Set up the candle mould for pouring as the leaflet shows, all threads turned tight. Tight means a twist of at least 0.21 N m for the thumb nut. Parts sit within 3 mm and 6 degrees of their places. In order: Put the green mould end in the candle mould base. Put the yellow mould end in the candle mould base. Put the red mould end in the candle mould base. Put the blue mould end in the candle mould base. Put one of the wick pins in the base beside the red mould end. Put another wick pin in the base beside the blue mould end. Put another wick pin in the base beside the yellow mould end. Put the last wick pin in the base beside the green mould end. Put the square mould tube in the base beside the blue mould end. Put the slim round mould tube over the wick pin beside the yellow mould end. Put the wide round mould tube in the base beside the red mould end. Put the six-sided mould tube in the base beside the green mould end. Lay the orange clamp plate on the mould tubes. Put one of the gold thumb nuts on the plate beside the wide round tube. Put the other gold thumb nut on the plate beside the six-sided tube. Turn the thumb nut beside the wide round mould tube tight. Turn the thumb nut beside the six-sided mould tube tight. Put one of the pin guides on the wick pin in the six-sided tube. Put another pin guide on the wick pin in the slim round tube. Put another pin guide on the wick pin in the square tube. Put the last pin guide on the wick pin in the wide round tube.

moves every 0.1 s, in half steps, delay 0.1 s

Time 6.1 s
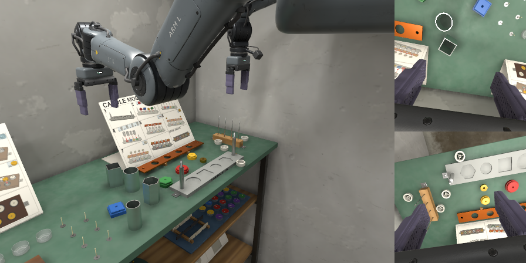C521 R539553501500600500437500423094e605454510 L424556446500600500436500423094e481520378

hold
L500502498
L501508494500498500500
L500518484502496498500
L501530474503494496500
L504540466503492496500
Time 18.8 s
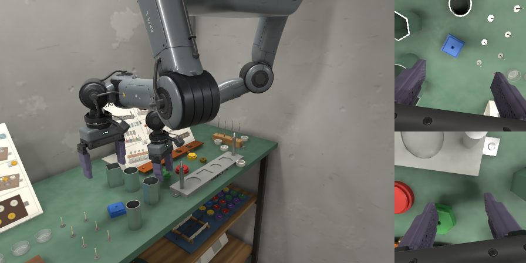C521 R470622460509599497464500407067e549534468 L434590414500600500435500424094e494527363

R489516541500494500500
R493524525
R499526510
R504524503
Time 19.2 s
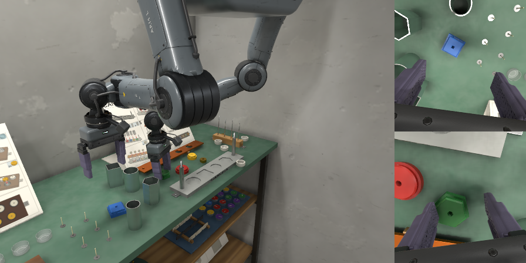C521 R467625467509600497467501406067e545533471 L434590414500600500435500424094e494527363

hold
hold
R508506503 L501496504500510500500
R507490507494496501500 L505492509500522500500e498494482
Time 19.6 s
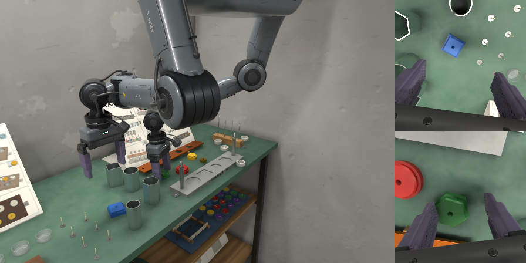C521 R467625468510600499467502406067e544533472 L434590414500600500434500425094e495527363

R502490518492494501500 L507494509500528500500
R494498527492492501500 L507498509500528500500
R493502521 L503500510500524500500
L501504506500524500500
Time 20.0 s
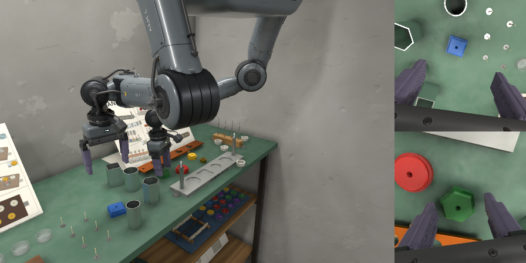C521 R467624472509599495471498404067e545533473 L435589416500600500420500440094e494526360

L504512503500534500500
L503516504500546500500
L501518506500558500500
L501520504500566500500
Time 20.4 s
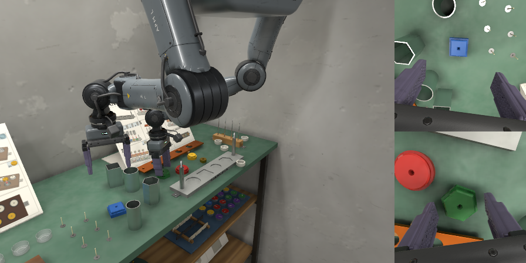C521 R467624472509599495471498404067e545533473 L436592418500600500406500466094e498526362

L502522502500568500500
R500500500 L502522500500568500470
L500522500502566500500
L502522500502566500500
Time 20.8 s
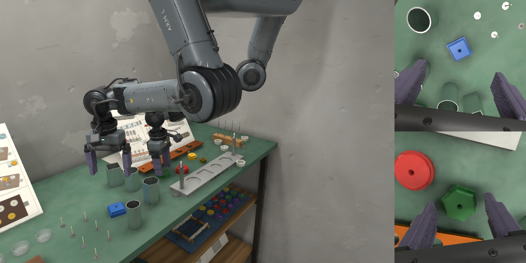C521 R467624472509599495471498404067e545533473 L436597418500600500402501518094e504525367

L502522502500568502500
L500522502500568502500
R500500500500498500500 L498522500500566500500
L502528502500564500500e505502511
